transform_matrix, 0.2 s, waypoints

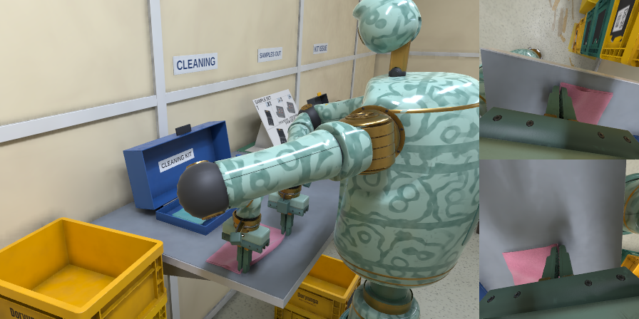R 302 11 14, 2 0 -100, -100 -1 -2, 4. L 315 235 14, 6 0 -100, 100 2 6, 3. Base. Camera -111 943 587, 50 -80 -32, -85 -53 0
right matrix: 0.012 -1.000 0.023 0.302 -1.000 -0.012 -0.002 0.011 0.002 -0.023 -1.000 0.014; gripper: 0.004
left matrix: -0.018 0.998 0.057 0.315 1.000 0.018 0.000 0.235 -0.001 0.057 -0.998 0.014; gripper: 0.003
base: 0.000 0.000 0.000

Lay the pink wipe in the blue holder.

right matrix: 0.010 -1.000 0.012 0.311 -1.000 -0.010 -0.002 0.011 0.003 -0.012 -1.000 0.038; gripper: 0.006
left matrix: -0.016 0.998 0.069 0.324 1.000 0.016 -0.001 0.236 -0.002 0.069 -0.998 0.039; gripper: 0.006
